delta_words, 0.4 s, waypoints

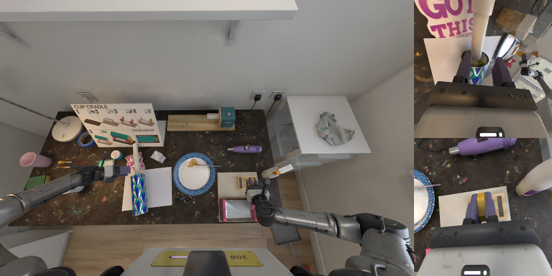R 236 755 50, -2 64 77, 100 0 2, 11. L -445 776 105, 71 67 19, 65 -74 18, 43. Base. Head 0 69. Camera 865, 0 93 36, 100 0 0

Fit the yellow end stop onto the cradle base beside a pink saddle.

R right 40 up 15 near 34 tipaway 2 tipleft 4 close 11 L right 0 tipaway 0 B500500500
